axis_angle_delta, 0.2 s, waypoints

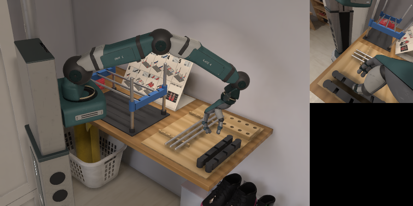R 526 -294 131, -21 -41 -89, -35 88 -32, 32, tips 15 23 124, 24 70 125, 6 70 125. Base. Camera -290 -1240 929, 43 76 -48, 88 -48 2

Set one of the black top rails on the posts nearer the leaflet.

position: 0.8 -0.9 -3.2; rotation: -0.49 -0.32 -0.81 2.3; thumb: 0.0 0.0 0.0; index: 0.0 0.0 0.0
base: 0.0 0.0 0.0
